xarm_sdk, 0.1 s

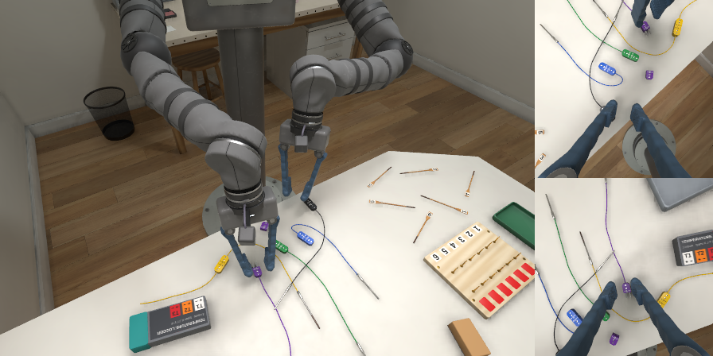R 741 -39 824, 26 7 -96, 12 -99 -4, 26. L 578 72 839, 27 -12 -95, -49 -87 -3, 26. Camera 1042 -61 1381, -69 10 -72, 14 99 -1
right.set_servo_cartesian([741.3, -39.3, 823.7, -177.4, -15.7, 6.4])
right.set_gripper_position(181)
left.set_servo_cartesian([577.9, 71.9, 838.9, -178.2, -17.4, -30.1])
left.set_gripper_position(178)

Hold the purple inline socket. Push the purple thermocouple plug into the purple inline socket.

right.set_servo_cartesian([741.9, -39.3, 823.7, -177.8, -15.6, 6.9])
left.set_servo_cartesian([582.6, 63.6, 842.4, -169.5, -21.0, -52.5])
